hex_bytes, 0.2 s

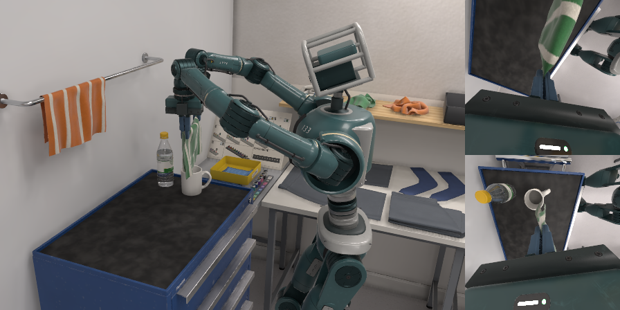R -115 502 1596, 0 100 0, 99 0 -11, 2. L -139 500 1406, 1 100 -1, 99 -1 -12, 2. Base. Camera 973, 1 37 93, 100 -2 0

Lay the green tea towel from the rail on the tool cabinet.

800800800800800800FFF7FD8007FC800800800FFF82E92F7C7
